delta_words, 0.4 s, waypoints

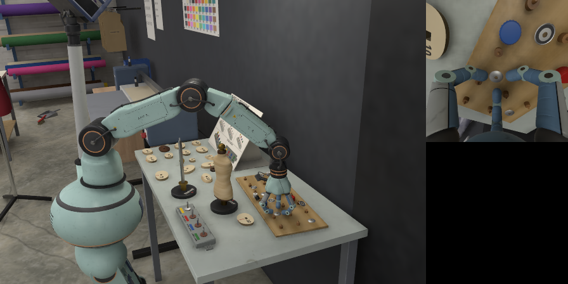R 203 764 1263, -1 100 0, 95 1 30, 35, tips 0 -26 132, 22 13 132, -22 13 132. Base. Camera 782, -2 35 94, 100 5 0

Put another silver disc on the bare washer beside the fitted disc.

R down 11 tipaway 0 open 2t500500500i501501501m499501500
